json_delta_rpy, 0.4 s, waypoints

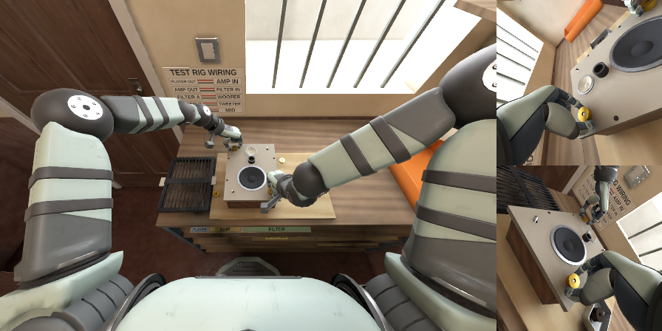R 380 -79 124, 0 1 -100, 96 27 0, 15, tips 12 21 104, 13 58 105, 6 38 53, -8 36 47. L 575 60 122, -1 0 -100, -34 94 0, 14, tips 14 -22 104, 13 -59 106, 6 -38 53, -8 -37 47. Base. Head 0 55. Camera 127 1 637, 57 0 -82, 0 -100 0

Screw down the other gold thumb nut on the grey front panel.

{"right": {"position": {"x": 0.4, "y": -2.6, "z": -0.5}, "rotation": {"roll": -0.1, "pitch": -0.8, "yaw": 33.1}, "thumb": {"thumb_x": -0.4, "thumb_y": -0.4, "thumb_z": 0.0}, "index": {"index_x": 0.0, "index_y": -0.3, "index_z": -0.1}, "middle": {"middle_x": 0.0, "middle_y": -0.9, "middle_z": 0.7}, "ring": {"ring_x": 0.0, "ring_y": -0.4, "ring_z": 0.4}}, "left": {"position": {"x": 0.5, "y": -0.6, "z": 0.3}, "rotation": {"roll": 0.4, "pitch": -0.6, "yaw": 32.7}, "grip": 0.19, "thumb": {"thumb_x": 0.1, "thumb_y": 0.6, "thumb_z": 0.0}, "index": {"index_x": 0.1, "index_y": 0.4, "index_z": 0.0}, "middle": {"middle_x": 0.0, "middle_y": 0.5, "middle_z": 0.2}, "ring": {"ring_x": 0.0, "ring_y": 0.0, "ring_z": 1.0}}, "base": {"forward": -0.4, "left": 0.2, "turn_left": 0.0}}
